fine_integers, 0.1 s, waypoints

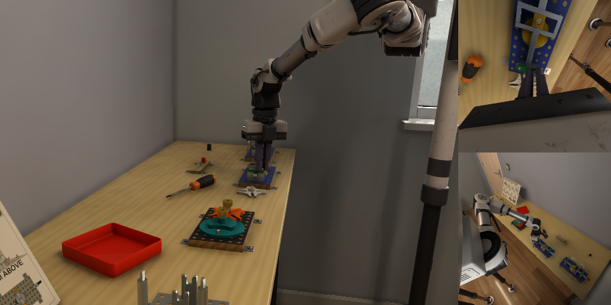R 537 206 58, 0 1 -100, -71 -71 -1, 8. Base. Camera 108 1233 350, 45 -87 -23, -89 -46 3
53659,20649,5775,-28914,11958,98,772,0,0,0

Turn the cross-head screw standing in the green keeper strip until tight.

53692,20425,5787,-23004,21344,146,0,16,-34,-1
